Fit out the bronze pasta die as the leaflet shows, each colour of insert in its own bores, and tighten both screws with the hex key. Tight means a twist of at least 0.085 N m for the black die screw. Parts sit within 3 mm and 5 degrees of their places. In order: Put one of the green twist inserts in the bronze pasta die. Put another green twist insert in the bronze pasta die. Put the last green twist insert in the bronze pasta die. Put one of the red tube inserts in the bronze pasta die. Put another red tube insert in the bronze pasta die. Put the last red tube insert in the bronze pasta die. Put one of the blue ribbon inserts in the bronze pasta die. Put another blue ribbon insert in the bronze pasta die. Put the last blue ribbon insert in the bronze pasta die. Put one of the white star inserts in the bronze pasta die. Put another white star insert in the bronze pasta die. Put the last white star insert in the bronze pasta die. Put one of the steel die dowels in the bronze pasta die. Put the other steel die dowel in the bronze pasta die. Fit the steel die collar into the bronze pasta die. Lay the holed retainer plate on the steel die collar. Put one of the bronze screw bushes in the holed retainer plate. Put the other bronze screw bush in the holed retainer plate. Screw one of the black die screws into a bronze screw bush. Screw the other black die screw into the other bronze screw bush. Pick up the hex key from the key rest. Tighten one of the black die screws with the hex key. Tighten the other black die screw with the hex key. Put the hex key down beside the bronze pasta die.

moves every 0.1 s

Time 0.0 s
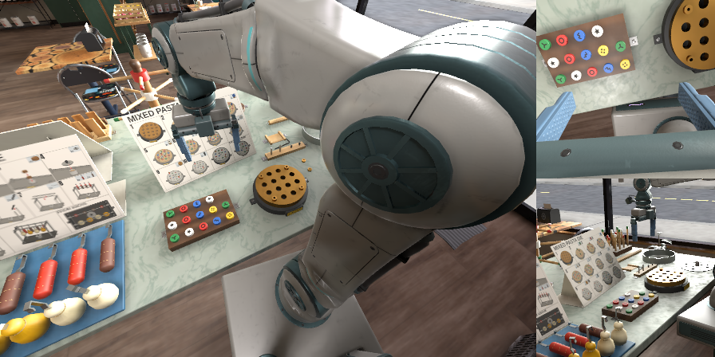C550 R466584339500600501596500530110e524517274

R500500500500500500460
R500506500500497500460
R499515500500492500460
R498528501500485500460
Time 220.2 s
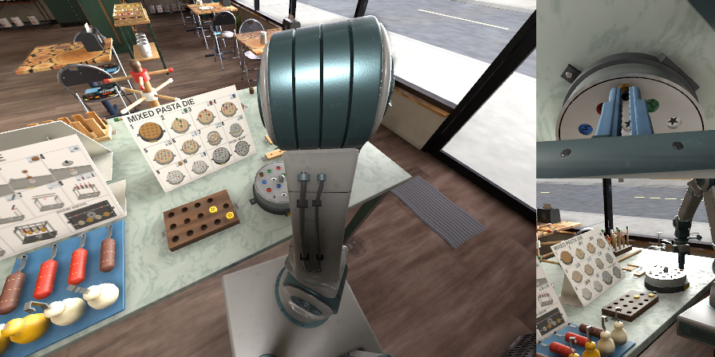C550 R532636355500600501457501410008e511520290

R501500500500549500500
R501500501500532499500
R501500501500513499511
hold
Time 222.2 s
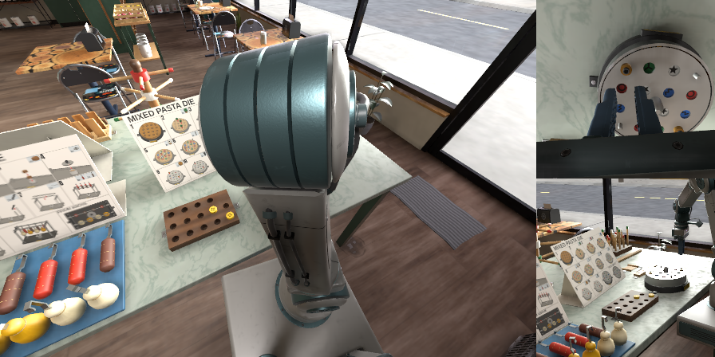C550 R532616355501600501419501441019e502521280

hold
hold
hold
hold
R500499502501498500500
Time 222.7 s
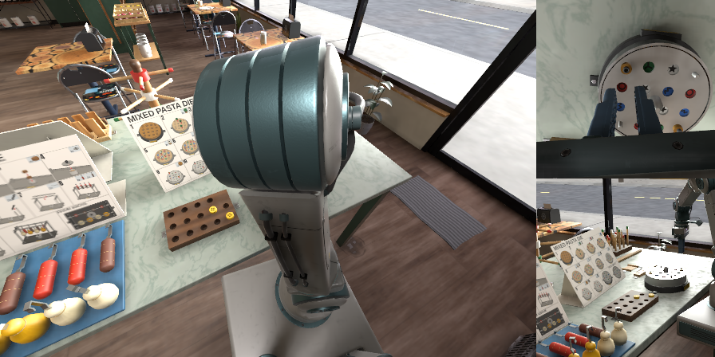C550 R532615355501600500419501441019e502521280

R500497504501496499500
R500495507500494498500e495502503
R500493511500491497500e492503506
R499492515501488495500e491503507
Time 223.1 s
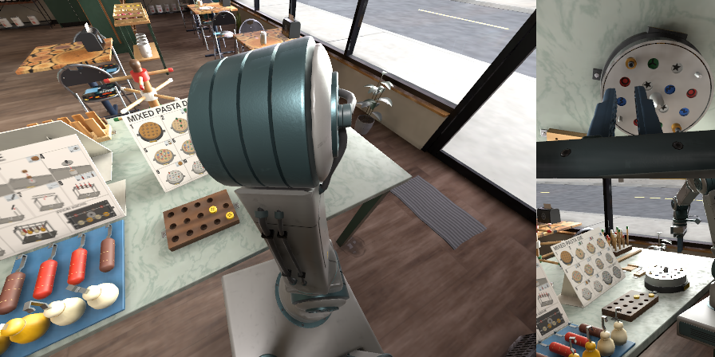C550 R532613358503600501425504434019e501521281

R498491517501486495500e491503508
R497490520500484494500e490504511
R497489523499482493500e489505514
R496490525498479493500e488506516
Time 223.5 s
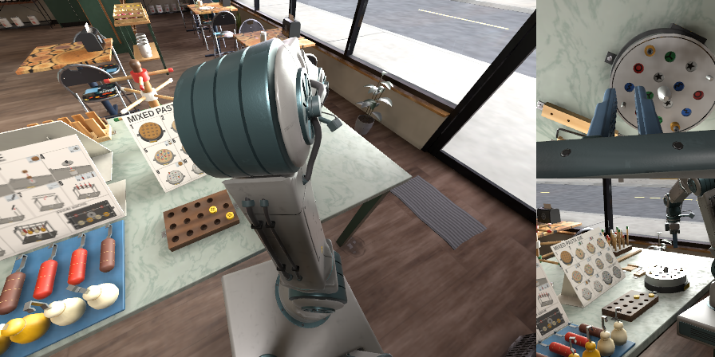C550 R531609367512599503444510418019e496523286

R494491527497477493500e489507518
R493493529496476493500e489508521
R492495531495475493500e490509523
R491498532494473493500
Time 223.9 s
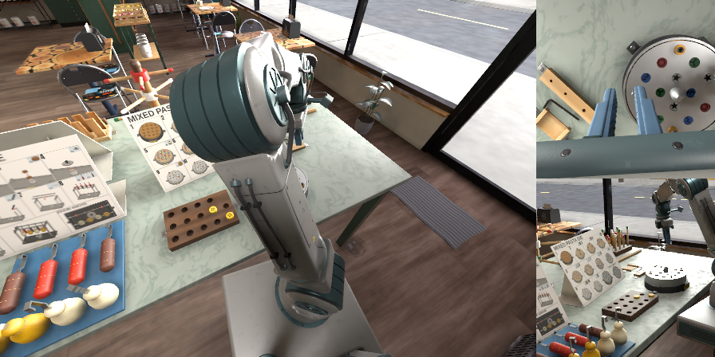C550 R528605379522598503479508403019e491527295

R490501533493472494500
R490504534492472495500e498512530
R490508534490471496500e502512533
R491510534490471498500e505513534
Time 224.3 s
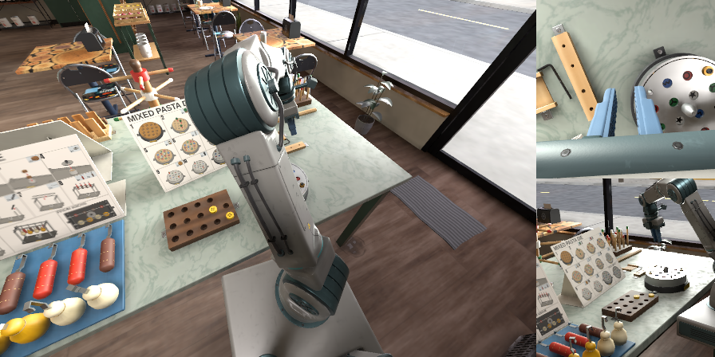C550 R523607394529596502522495403019e490532309

R491513534490471499500e508513534
R492515533490472501500e511514534
R494516531490473502500e515514533
R496516530491473504500e518514532
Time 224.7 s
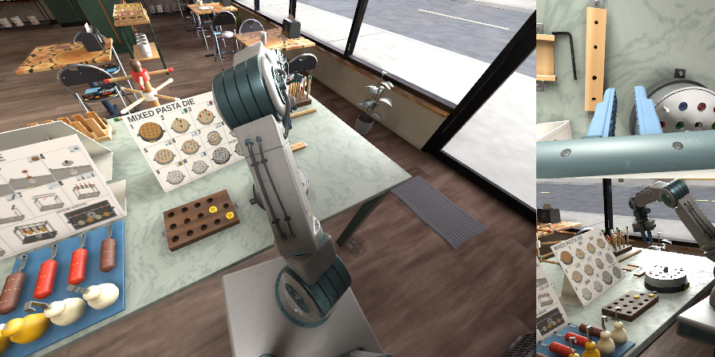C550 R520613409528596498560481423019e495538324

R498514529492474505500e521514530
R500513527493475506500e523514528
R501512525494477507500e525514525
R503510523495479508500e526513523
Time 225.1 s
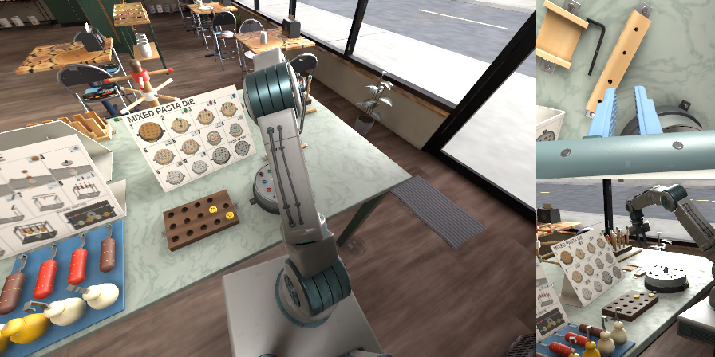C550 R520619421521598497586480453019e504545336

R505507522497481508500e526512520
R507505520498482508500e526511516
R508503517499484508500e525510514
R509501515500486507500e523509511
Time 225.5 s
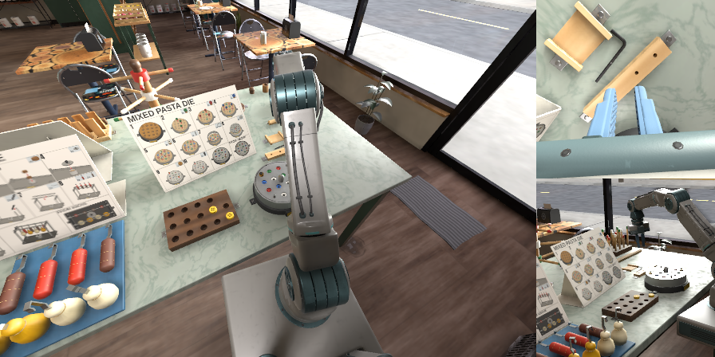C550 R522621429511599497597489479019e515550344

R509499513501488506500e521508509
R508498511501490506500e519507507
R508498509501493505500e516506506
R507498507501495504500e512504504
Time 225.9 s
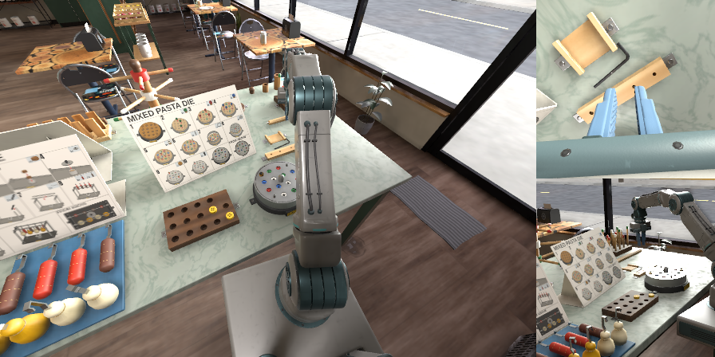C550 R526620434502600499600498495019e524553348

R504499505501496502500e508503503
R503500503501497501500
hold
hold
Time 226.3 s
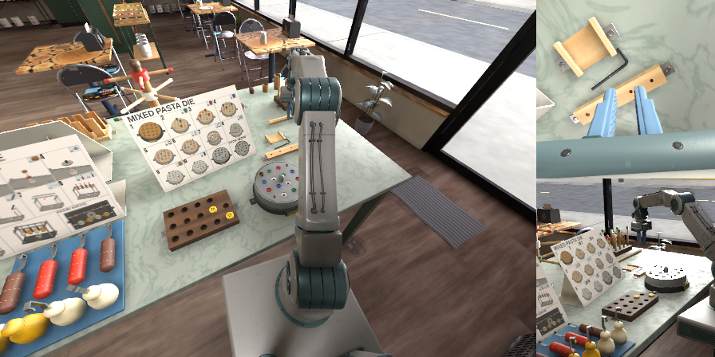C550 R528620436500600500600500499019e526554348

hold
R498501499500504500495
R497504498500509500500
R494508496500516500500
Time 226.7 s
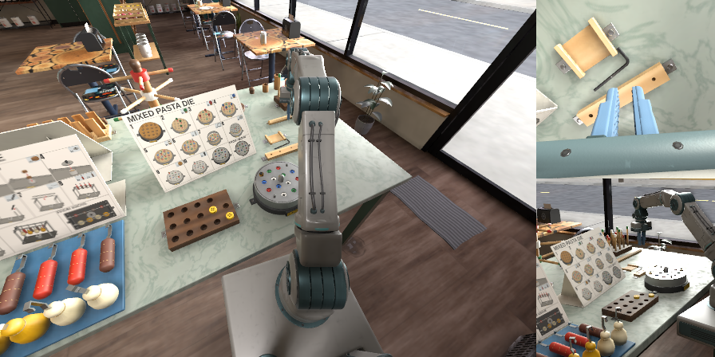C550 R527621436500600500600500493014e526554348

R492512494499522500500
R489514493499527500500
R489515493500529500500
R489515492500530499500
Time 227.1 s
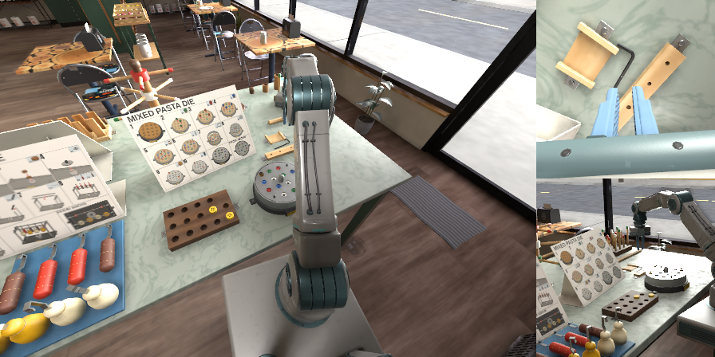C550 R523627433500600500590500456014e521552347

R490514493500530499500
R490514494500528500500
R491514494500526500500
R494512495500519500500
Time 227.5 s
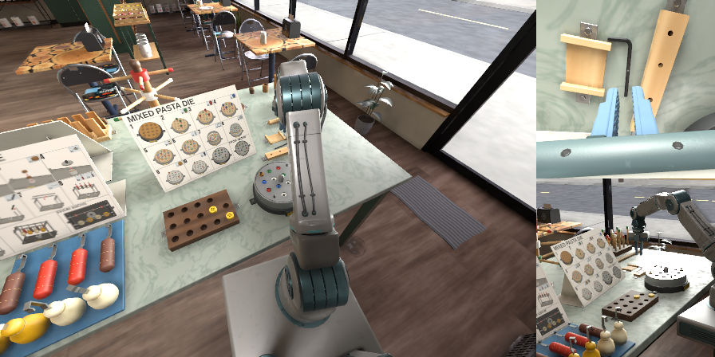C550 R519633430500600500563500422014e516552346

R495511497500512500500
R498513498
R498515499
R499510500500500500500
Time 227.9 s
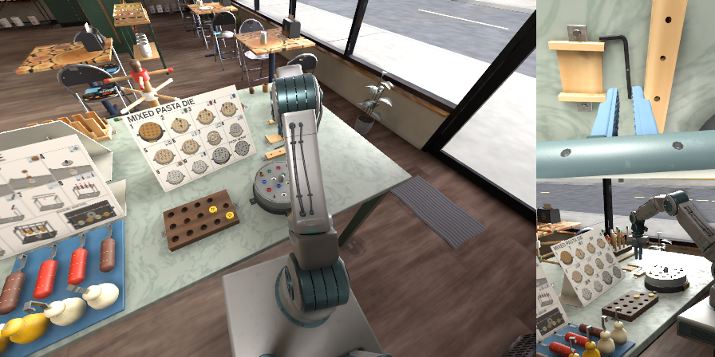C550 R517639429500600500554500416014e515553346

R500503500
hold
hold
R507506503
R513512505
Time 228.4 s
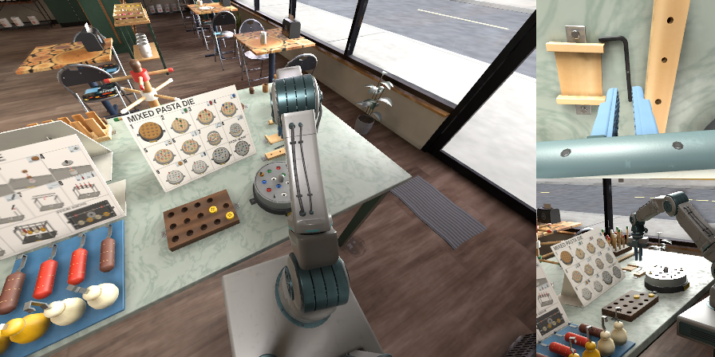C550 R518641430500600500554500416014e515553347

R514520505500501500500
R510524504
R505524502
R502521500
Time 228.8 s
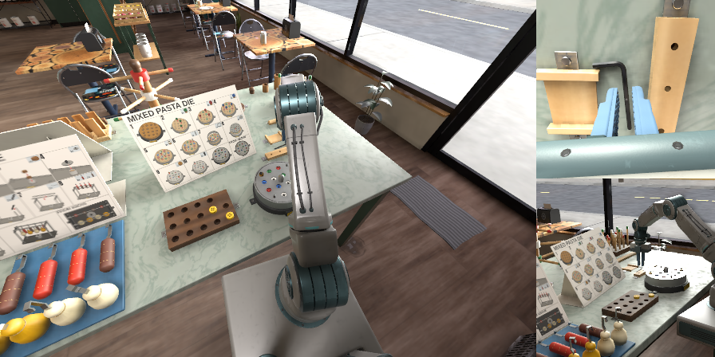C550 R523651431500600500553500415014e517558351

R500515500
R500509500
R500504500
hold
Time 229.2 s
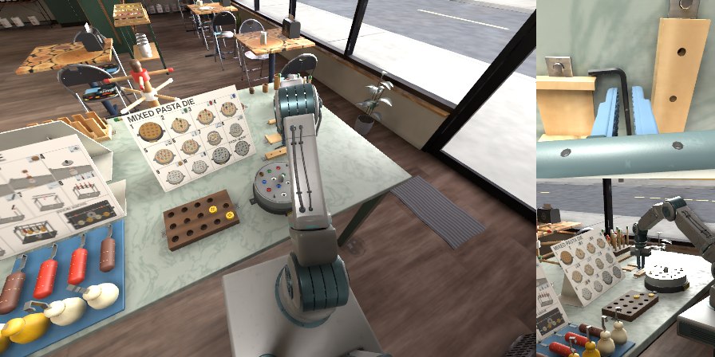C550 R523655432500600500553500415014e517560352

hold
R500502500500500500486
hold
hold
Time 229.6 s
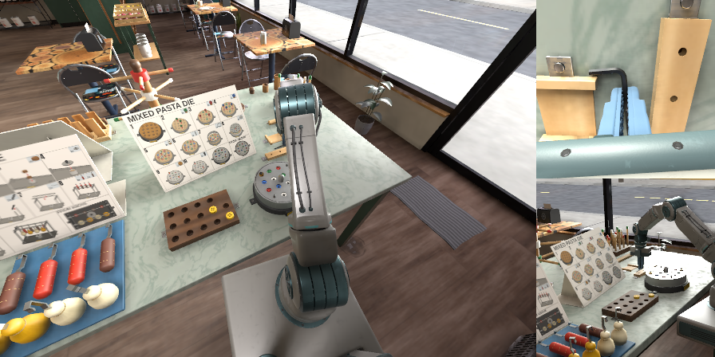C550 R523655432500600501553500415005e517559352

hold
R500500499
R500492499
R500482500
R500476500
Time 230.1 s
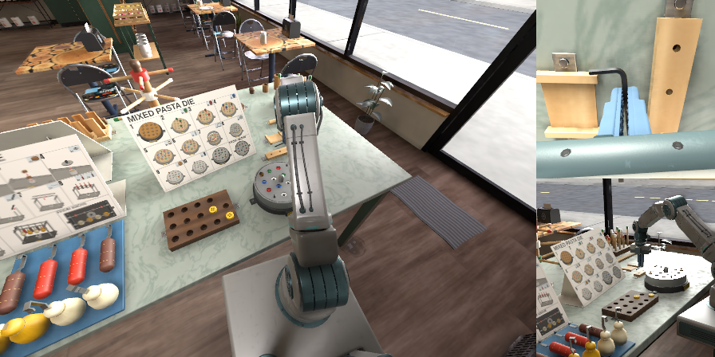C550 R523650431500600500553500415005e517558351

R500477500
R500486500
hold
hold
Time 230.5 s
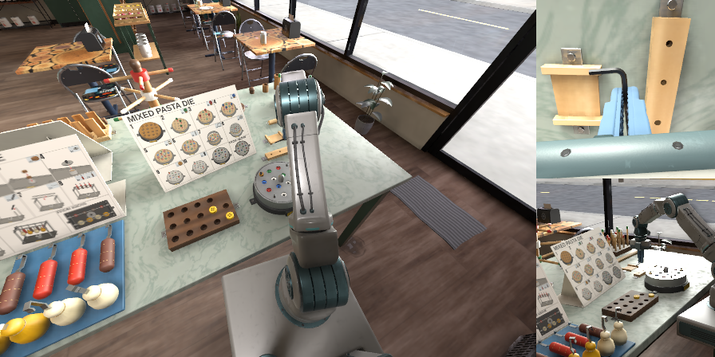C550 R523645431500600500553500415005e517556349

R500500500
hold
R503500497500498500500
R509501490500495500500
R518502480500490501500
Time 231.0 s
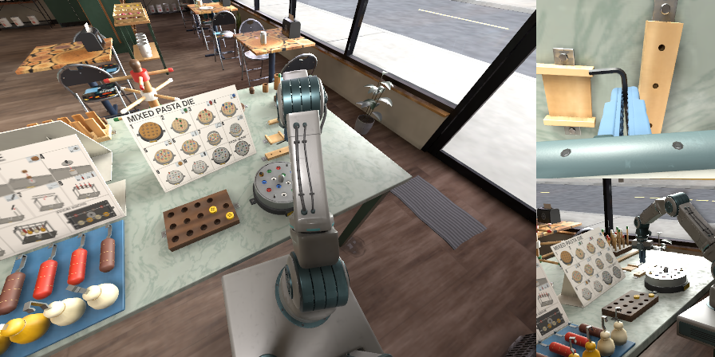C550 R525645428500600500558500418005e518554348

R528503470500484501500
R534505464500481500500
R534505461500481500500
R534505461499481500500
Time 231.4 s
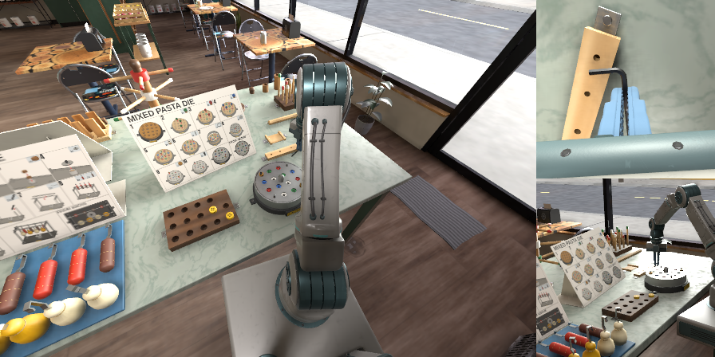C550 R540648412500600501578501438005e526544339

R535504462499480500500
R534504463500481500500
R532504464500482500500
R525508472500486500500
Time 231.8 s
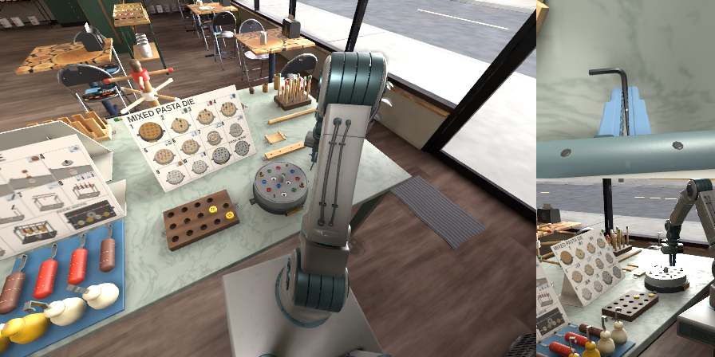C550 R554650397500600500592500462005e535537331

R514513484499492500500
R505515494499496500500
R502511498
R501506499
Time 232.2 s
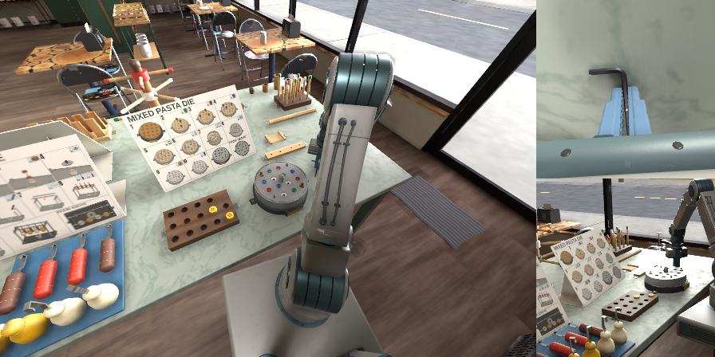C550 R556655394500600500594500467005e538538331

hold
hold
R500502500500501500513
hold
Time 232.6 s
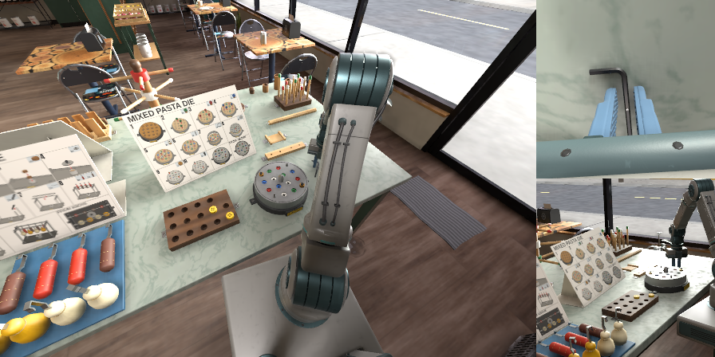C550 R556655394500600501594500467017e538538331

hold
hold
R500498500
R501491501
R501485502495500502500
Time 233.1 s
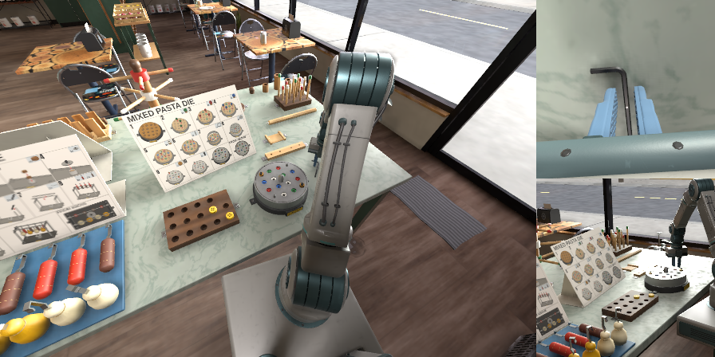C550 R556652394500600499594500467018e537537330

R501485502488500504500
R501487504480500507500
R501484506473500509500
R502481507470500511500
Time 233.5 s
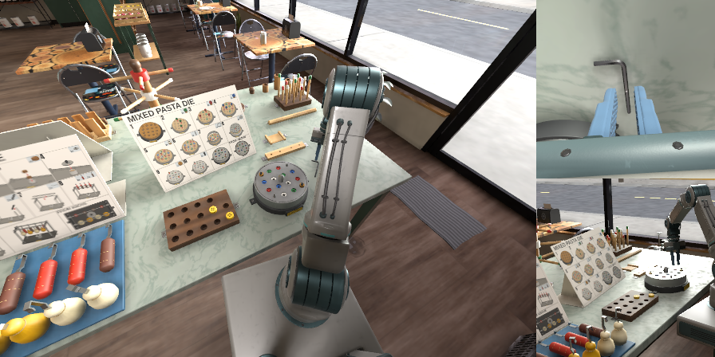C550 R557645396489594467594500467018e540546339

R502479507469500511500
R502482506472500510500
R501488504477499508500
R501497502485499505500
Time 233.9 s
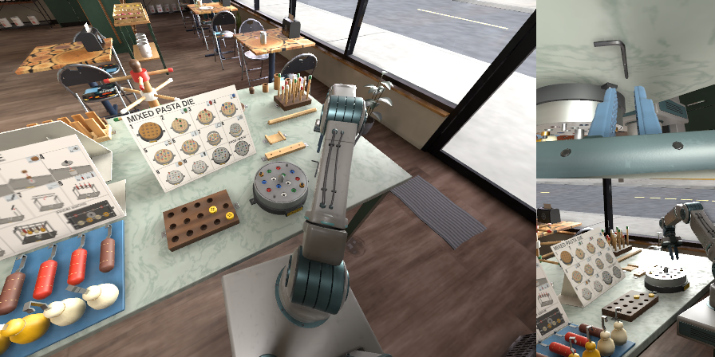C550 R558639398478573436594500467018e546568354

R500506501493500502500
R500508501
R500505500
hold
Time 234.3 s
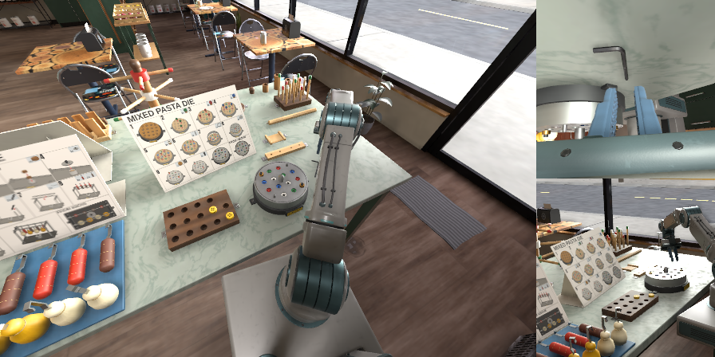C550 R558641398477571433594500467018e547574357

R500500500
hold
R499504497
R497510492
R496516488
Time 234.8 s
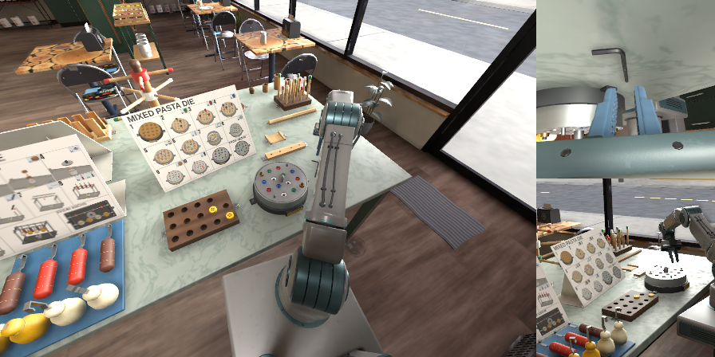C550 R557643397477571433594500467018e547572357

R495520486
R495520486
R495516487
R497512491
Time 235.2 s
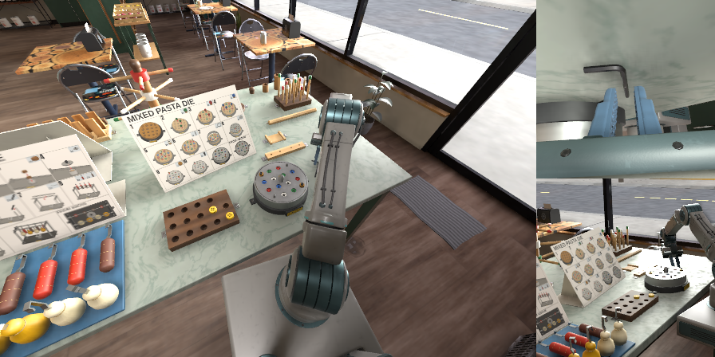C550 R555651391477571433594500467018e546570356

R499509496
R500506499
R500504500
hold
hold
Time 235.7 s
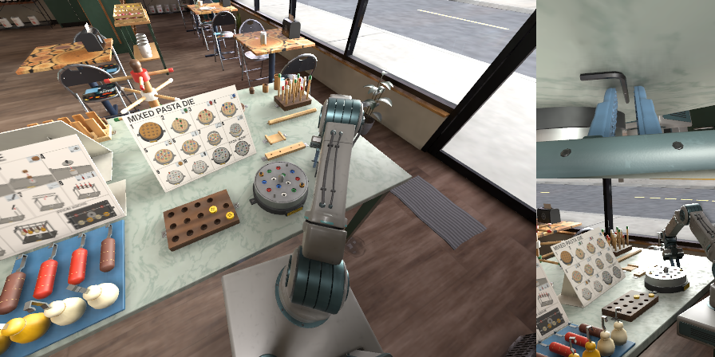C550 R555653390477571433594500467018e546570356

R500502500500500500482
R500501500
hold
R500500500
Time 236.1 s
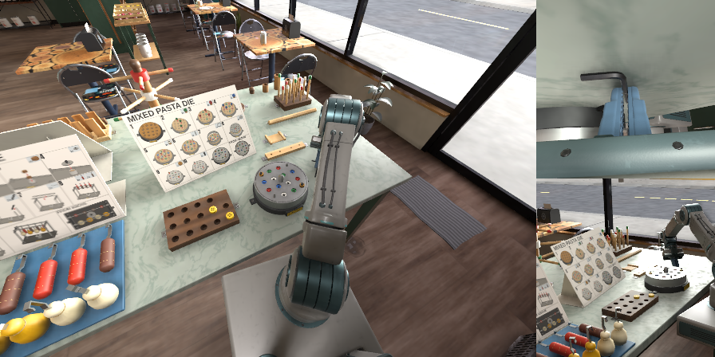C550 R555653390477570433594500467005e546570356

R500493500502501500500
R500483501504502499500
R500469502509503496500
R499459503515505494500
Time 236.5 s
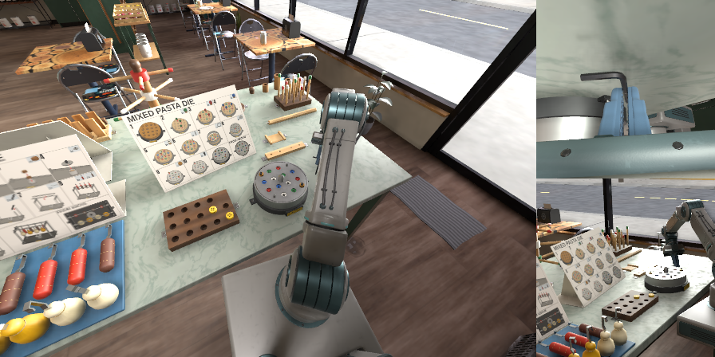C550 R555646390477576439593500464005e545562351

R496455502519507492500
R491458500520508491500
R484469497519508491500
R477479493518508490500
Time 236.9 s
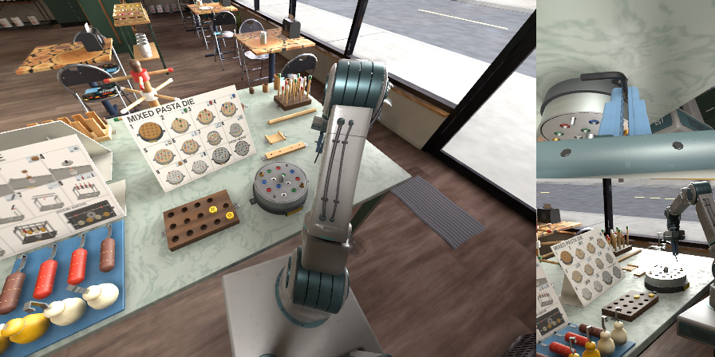C550 R551629390482592466589500454005e538540333

R468487489519508488500
R460492485520508487500
R457493483520508486500
R457494484520508486500
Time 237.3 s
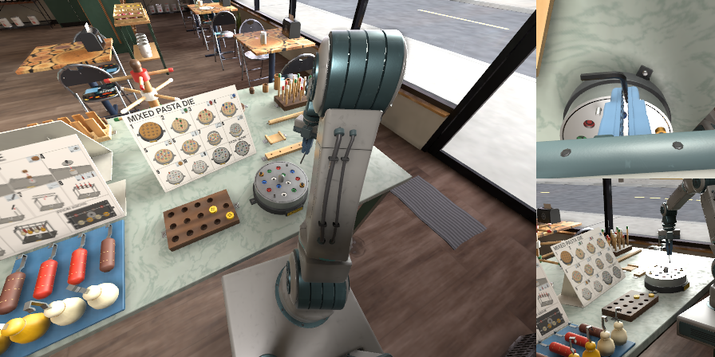C550 R535625385499600496582499443005e526525310

R457494484520508486500
R458493483519509485500
R458492482518509484500
R458492482517508483500
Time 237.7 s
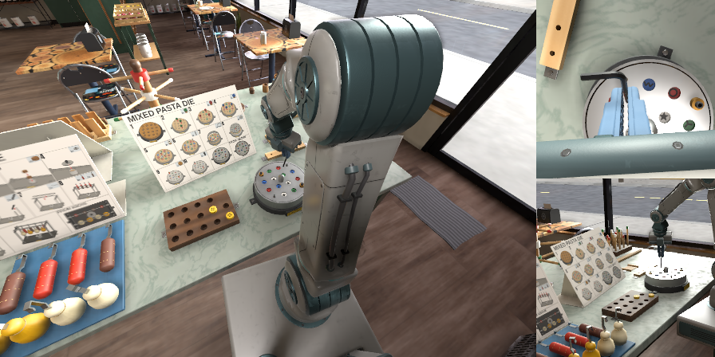C550 R516622377523595523574499433005e520519292

R459492482517508482500
R460491483518509483500
R464492486517508485500
R471495488514507488500
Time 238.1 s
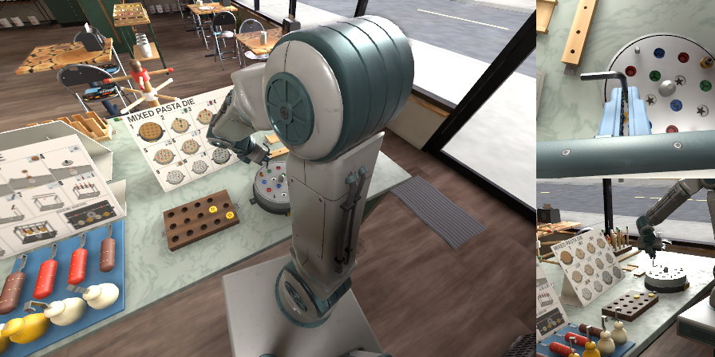C550 R498618370548577541565500424005e513520290

R483503493508504493500
R493509497
R499508499500501499500
hold
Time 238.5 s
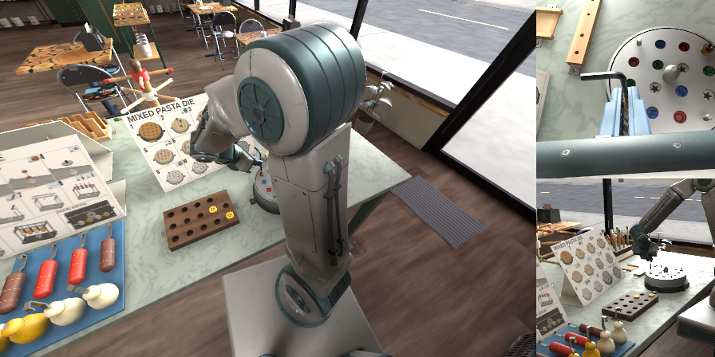C550 R493620368555571545562501422005e507522293

hold
hold
R500502500
R500504500
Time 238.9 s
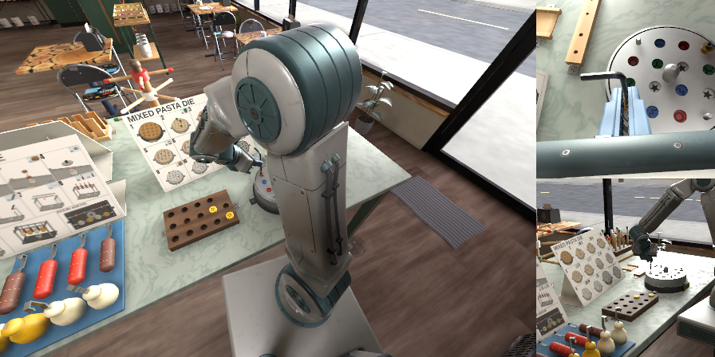C550 R493621368555571544562501422005e507522294

R500505500
R500504499
R500502499
R500501500
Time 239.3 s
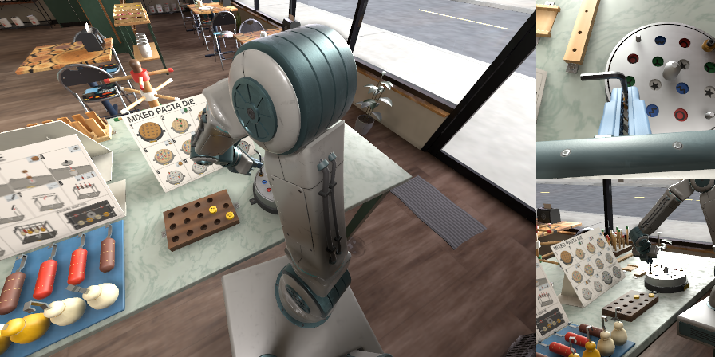C550 R493622367555571544562501422005e506522295

hold
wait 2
R500501500
hold
hold
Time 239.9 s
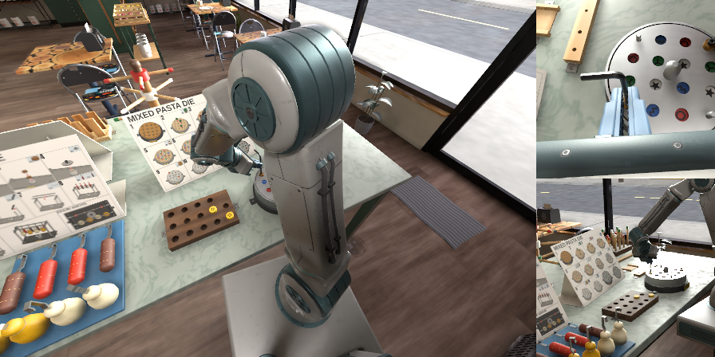C550 R493623367555571544562501422005e506522295

hold
R501501500500500500525
hold
R500500500
hold
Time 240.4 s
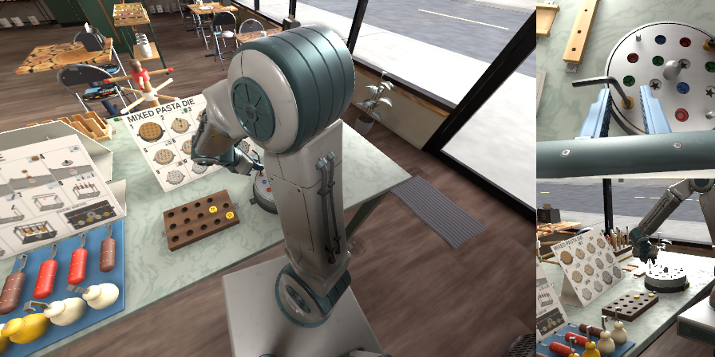C550 R493623367555571544562500422030e506522295

R497499497
R491499493
R489491491
R492477494
